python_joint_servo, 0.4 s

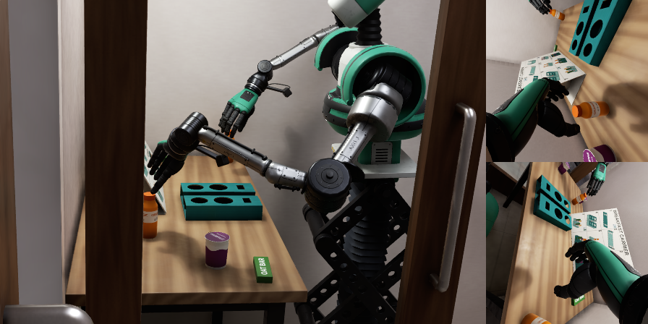R joints 45 117 -69 128 134 -27 -89, 336 -381 147, 29 -14 -95, 43 90 0, 68, tips 15 6 124, 21 89 125, 4 88 126, -13 90 122, -28 91 109. L joints 36 39 -27 96 76 -69 -82, 552 160 143, 52 -7 -85, 11 99 -1, 69, tips 15 -5 125, 21 -89 126, 4 -89 125, -12 -89 122, -27 -90 109. Torso joints 298. Base. Camera 466 1771 699, -7 -95 -29, -100 6 6
right.servo_j([0.785, 2.041, -1.209, 2.227, 2.332, -0.468, -1.560])
right.gripper.move(0.068)
right.move_thumb(0.015, 0.006, 0.124)
right.move_index(0.021, 0.089, 0.125)
right.move_middle(0.004, 0.088, 0.126)
right.move_ring(-0.013, 0.090, 0.122)
right.move_little(-0.028, 0.091, 0.109)
left.servo_j([0.635, 0.677, -0.466, 1.676, 1.332, -1.203, -1.431])
left.gripper.move(0.069)
left.move_thumb(0.015, -0.005, 0.125)
left.move_index(0.021, -0.089, 0.126)
left.move_middle(0.004, -0.089, 0.125)
left.move_ring(-0.012, -0.089, 0.122)
left.move_little(-0.027, -0.090, 0.109)
torso.move(0.298)
base.move(0.000, 0.000, 0.000)

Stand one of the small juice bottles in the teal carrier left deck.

right.servo_j([0.976, 2.128, -1.473, 2.120, 2.428, -0.346, -1.737])
right.gripper.move(0.070)
right.move_thumb(0.015, 0.004, 0.125)
right.move_index(0.021, 0.088, 0.125)
right.move_middle(0.004, 0.089, 0.126)
right.move_ring(-0.013, 0.089, 0.122)
right.move_little(-0.028, 0.091, 0.108)
left.servo_j([0.637, 0.675, -0.468, 1.671, 1.327, -1.199, -1.435])
left.gripper.move(0.068)
left.move_little(-0.028, -0.091, 0.109)
